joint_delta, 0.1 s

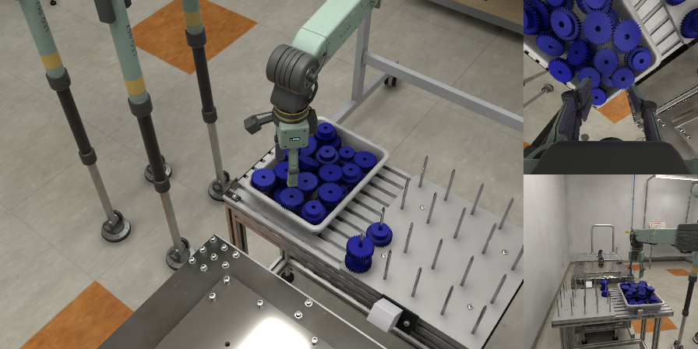R joints -25 93 92 125 87 86 48, 527 -242 128, -3 0 -100, 53 -85 -2, 61. Torso joints 544. Base. Camera 835 -974 1016, -30 59 -75, 91 40 -4

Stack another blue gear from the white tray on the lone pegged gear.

R507498505555498495439500 B500500500
